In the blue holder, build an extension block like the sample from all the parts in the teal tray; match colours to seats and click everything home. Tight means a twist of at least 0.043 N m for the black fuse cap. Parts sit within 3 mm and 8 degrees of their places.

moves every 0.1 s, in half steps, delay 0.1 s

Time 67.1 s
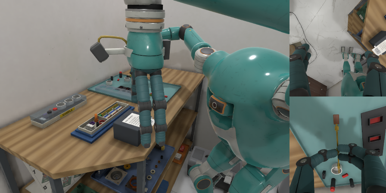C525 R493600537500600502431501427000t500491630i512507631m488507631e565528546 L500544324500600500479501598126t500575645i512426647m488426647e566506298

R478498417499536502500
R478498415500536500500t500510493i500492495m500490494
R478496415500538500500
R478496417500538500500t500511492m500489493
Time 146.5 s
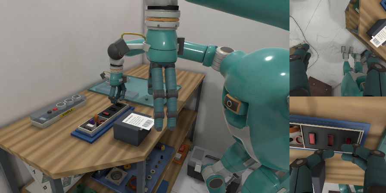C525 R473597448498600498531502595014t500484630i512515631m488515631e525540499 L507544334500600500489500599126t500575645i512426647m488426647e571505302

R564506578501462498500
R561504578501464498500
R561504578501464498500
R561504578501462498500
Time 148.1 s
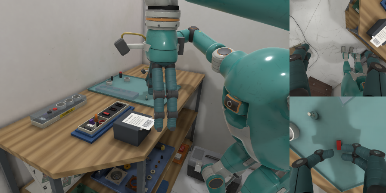C525 R518605504500600500449500586014t500484630i512515631m488515631e578531546 L507544334500600500489500599126t500575645i512426647m488426647e571505302

hold
hold
R499514502
R496526503
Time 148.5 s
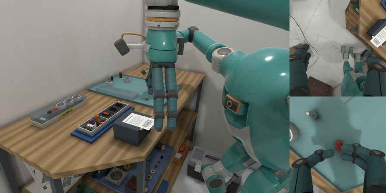C525 R518607504500600500449500586014t500484630i512515631m488515631e577531546 L507544334500600500489500599126t500575645i512426647m488426647e571505302

R496530503500502500500
R499526502
R502520501
R500514500
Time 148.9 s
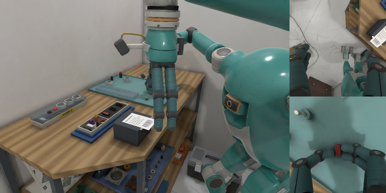C525 R518612505500600500450500587014t500484630i512515631m488515631e576532546 L507544334500600500489500599126t500575645i512426647m488426647e571505302

hold
R500502500
Rt500504500i500496500m500496500
Rt500505500i500495500m500495500
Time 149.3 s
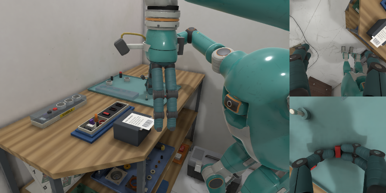C525 R518613505500600500450500587014t500484630i512515631m488515631e576532546 L507544334500600500489500599126t500575645i512426647m488426647e571505302

Ri500495500m500495500
Rt500500499i500499499m500499499
Rt500503497i500497498m500497498
Rt500506495i500495496m500495496
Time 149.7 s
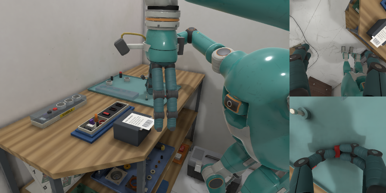C525 R518613505500600500450500587008t500486630i512512631m488512631e576532546 L507544334500600500489500599126t500575645i512426647m488426647e571505302

Rt500509494i500493496m500493496
Rt500508496
Ri500493497
Rt500508496m500493497
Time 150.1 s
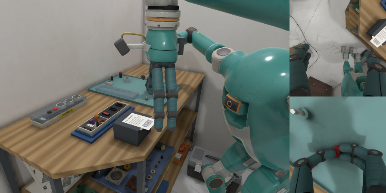C525 R518613505500600500450500587006t500487629i512511630m488511630e576532546 L507544334500600500489500599126t500575645i512426647m488426647e571505302

hold
R500500500
R497486496
R493470492
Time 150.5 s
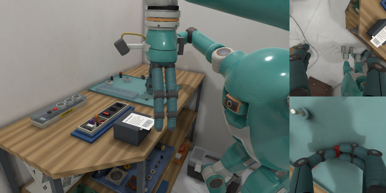C525 R518613505500600500450500587006t500487629i512511630m488511630e576532546 L507544334500600500489500599126t500575645i512426647m488426647e571505302

R481458477502508501500t500509495i500492496m500492496
R466454460502516501500
R456458446504524502500
R450466440503530504500
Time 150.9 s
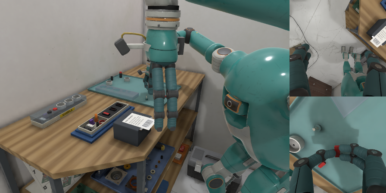C525 R512604498499600501457499590006t500487629i512511630m488511630e572533544 L507544334500600500489500599126t500575645i512426647m488426647e571505302

R446480434504534505500e424508464
R445490432504536505500
R443494431504536505500
R444496433505536503500
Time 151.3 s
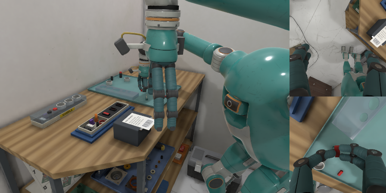C525 R499599482497600505485494599006t500487630i512511630m488511630e551536534 L507544334500600500489500599126t500575645i512426647m488426647e571505302

R444496433505536503500
R445496432505534503500
R445496432505534503500
R442494432505536503500
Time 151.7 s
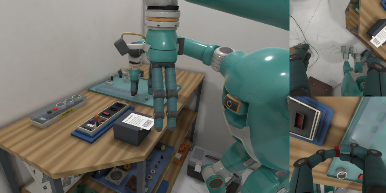C525 R489598470497600510508491599006t500487630i512511630m488511630e539538523 L507544334500600499489501599126t500575645i512426647m488426647e571505302

R442496432507536504500e444500415
R444496433508534502500
R446494434506532501500
R446496434504530502500
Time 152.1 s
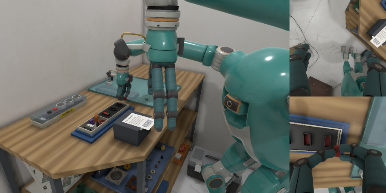C525 R476597455500599515534486593006t500487630i512511630m488511630e527539505 L507544334500600499489501599126t500575645i512426647m488426647e571505302

R450502440504524502500
R460508450504516502500
R473516468
R485522486
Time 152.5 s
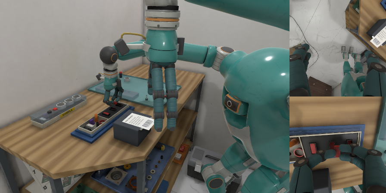C525 R467598443502598517548484586006t500487630i512511630m488511630e521541485 L507544334500600500489500599126t500575645i512426647m488426647e571505302

R495518497
hold
R500500500
hold
hold
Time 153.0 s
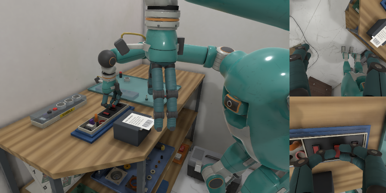C525 R466600442501598517548484586006t500487630i512511630m488511630e520543482 L507544334500600500489500599126t500575645i512426647m488426647e571505302

R502504501496502503500
R503508504494502504500
R503510504
R502506501
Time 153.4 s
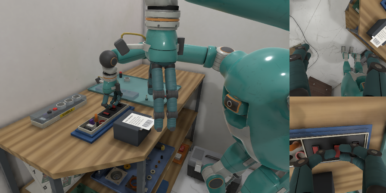C525 R466602443500599515549487586006t500487630i512511630m488511630e520543484 L507544334500600500489500599126t500575645i512426647m488426647e571505302

R502504496
R502504496
R503506495
R500506496497500501500
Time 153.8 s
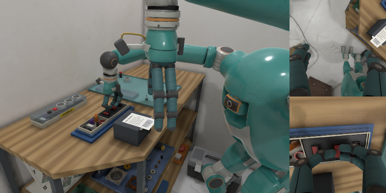C525 R466603442500599515549487586006t500487630i512511630m488511630e520544485 L507544334500600500489500599126t500575645i512426647m488426647e571505302

R500504500490500502500
R500504504481500502500
R500504504477500502500e509502540
R500504504479500502500
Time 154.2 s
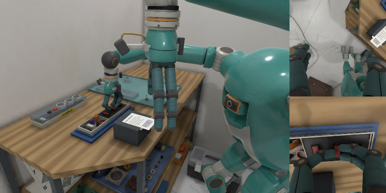C525 R466604442499600505549496587006t500487630i512511631m488511630e521545489 L507544334500600500489500599126t500575645i512426647m488426647e571505302

R501500503486500502500
hold
hold
hold
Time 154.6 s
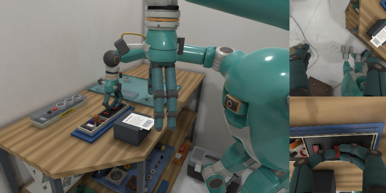C525 R466604442498600497549504587006t500487630i512511631m488511630e522545494 L507544334500600500489500599126t500575645i512426647m488426647e571505302

Rt500505497i500496498m500496498
Rt500500499i500499500m500499500
Rt500498500i500502500m500502500
Rt500497500i500503500m500503500
Rt500496500i500504500m500504500
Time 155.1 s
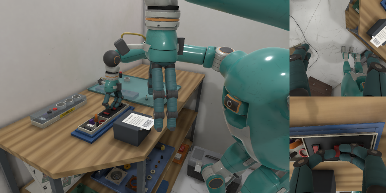C525 R466604442498600497549504587007t500487629i512511631m488511630e522545494 L507544334500600500489500599126t500575645i512426647m488426647e571505302

Rt500498500
Ri500502500m500502500
hold
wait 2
R506486505500498500500
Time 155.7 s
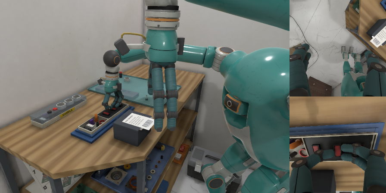C525 R466604442498600497549504587014t500484629i512515631m488515630e522545494 L507544334500600500489500599126t500575645i512426647m488426647e571505302

R518472514500492500500
R536474527500474500500
R551486537501456498500
R553494541501442498500
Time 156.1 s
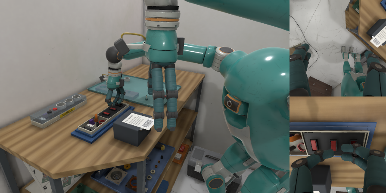C525 R470600445498600497541504591014t500484629i512515631m488515630e524543499 L507544334500600500489500599126t500575645i512426647m488426647e571505302

R548498538500434500500
R545500534500430500500e526494547
R544498532501428498500e527492543
R546498533501428498500e528490541
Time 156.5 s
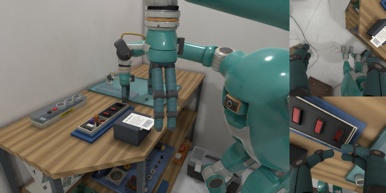C525 R481599453499600497495503600014t500484629i512515631m488515630e530542511 L507544334500600500489500599126t500575645i512426647m488426647e571506302

R544498533500430500500e527494539
R545504534502430501500e529498540
R545502534502430501500e530498538
R544498533500430500500e533494537
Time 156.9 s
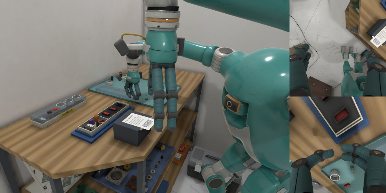C525 R491599461501600498445502583014t500484629i512515631m488515630e536541520 L507544334500600500489500599126t500575645i512426647m488426647e571506302

R545502534501430498500e534494535
R545502534501430498500e535492533
R546502533500428500500
R544502532500428500500
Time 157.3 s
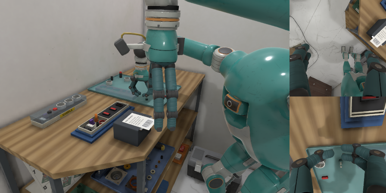C525 R502600469501600499408502538014t500484629i512515631m488515630e546539530 L507544334500600500489500599126t500575645i512426647m488426647e571505302

R544502533500430500500
R544500533500430500500
R545500534500430500500
R545502534500430500500
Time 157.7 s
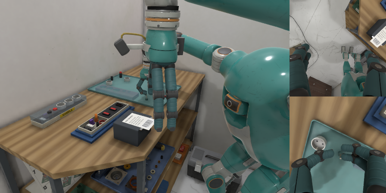C525 R511600475501600500400501493014t500484629i512515631m488515630e553538536 L507544334500600500489500599126t500575645i512426647m488426647e571505302

R545502534500428500500
R544502532500428500500
R546502533500430500500
R547502535499430502500
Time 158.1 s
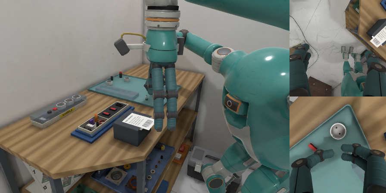C525 R520600483501600500418501443014t500484629i512515631m488515630e564535542 L507544334500600500489500599126t500575645i512426647m488426647e571505302

R548502538500432500500
R551506537500444500500
R549514536500460500500
R534522526500478500500
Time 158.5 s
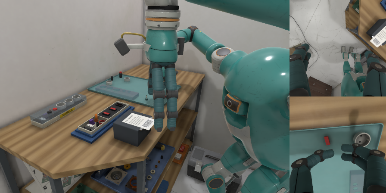C525 R531601490500600500453500412014t500484629i512515631m488515630e579529546 L507544334500600500489500599126t500575645i512426647m488426647e571505302

R516526513
R505520503
hold
hold
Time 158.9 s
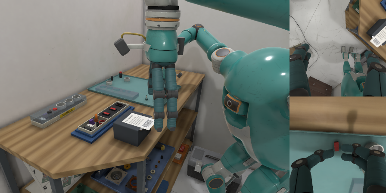C525 R536606494500600500462500408014t500484629i512515631m488515630e584527546 L507544334500600500489500599126t500575645i512426647m488426647e571505302

hold
R497510505500498500500
R497522510
R499528506
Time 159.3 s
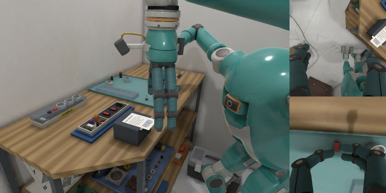C525 R535607495500600500463500407014t500484629i512515631m488515630e584527546 L507544334500600500489500599126t500575645i512426647m488426647e571505302

R499526502
R500520500
R500514500
hold
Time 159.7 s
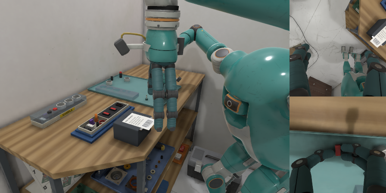C525 R535612495500600500463500407014t500484629i512515631m488515630e583528546 L507544334500600500489500599126t500575645i512426647m488426647e571505302

hold
hold
Rt500506500i500495500m500495500
hold
Ri500495500m500495500
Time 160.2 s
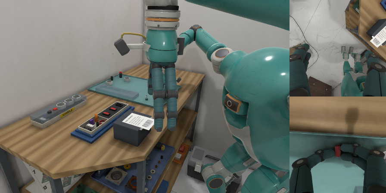C525 R535613495500600500463500407009t500486629i512513631m488513631e582529546 L507544334500600500489500599126t500575645i512426647m488426647e571505302

Rt500499500i500499500m500500499
Rt500502498i500497498m500498498
hold
Rt500504498m500497499
